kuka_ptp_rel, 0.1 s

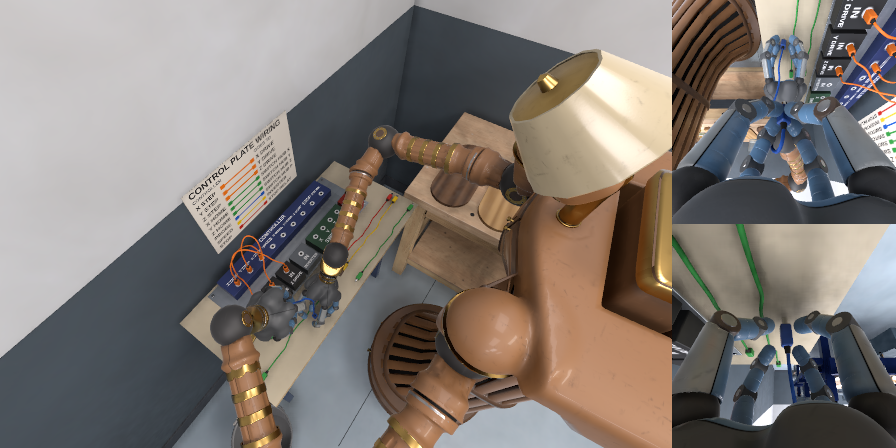R joints 12 79 -113 108 60 -44 -23, 496 240 39, 4 50 -86, -65 67 36, 43, tips 0 -31 179, 31 1 178, 0 31 179, -31 -1 179. L joints 83 80 -80 124 112 -86 -99, 501 315 303, -4 -50 -86, 76 54 -35, 9, tips 0 14 178, 14 0 178, 0 -14 178, -14 0 178. Torso joints 393. Base. Camera 230 510 1221, 28 -46 -84, -86 -50 -1

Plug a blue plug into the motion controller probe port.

R: GRIP(42.4)
L: GRIP(0.0)
